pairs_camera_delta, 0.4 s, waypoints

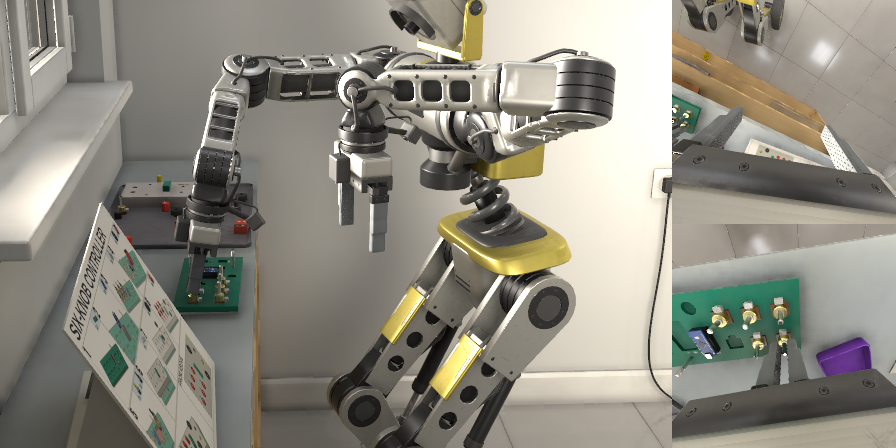R -241 102 1716, -20 94 29, 16 32 -93, 11. L 36 8 1458, -1 94 33, 34 31 -89, 110. Base. Camera 710, 1 -94 -33

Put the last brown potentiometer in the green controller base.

R: position x=-26 y=-66 z=+41 rotation rx=-0.1 ry=+0.5 rz=+0.2 grip=+9 | L: position x=-1 y=+0 z=+0 | base forward=+0 left=+0 turn_left=+0.0
